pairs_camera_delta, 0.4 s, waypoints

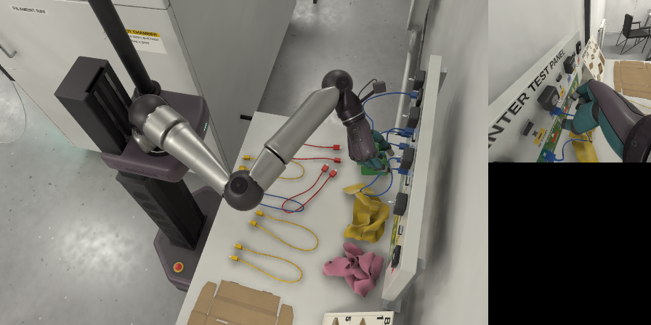R 371 -5 1046, 77 45 45, -25 86 -44, 19, tips 15 23 125, 15 71 125, 6 43 74, -10 40 66, -22 39 59. Base. Camera 1276, -14 -50 -85

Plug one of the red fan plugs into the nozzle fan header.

position x=-105 y=-38 z=+34 rotation rx=-3.4 ry=-11.1 rz=-19.5 grip=+1 thumb thumb_x=+0 thumb_y=+0 thumb_z=+0 index index_x=+0 index_y=+0 index_z=+0 middle middle_x=+0 middle_y=+0 middle_z=+0 ring ring_x=+0 ring_y=+0 ring_z=+0 little little_x=+0 little_y=+0 little_z=+0
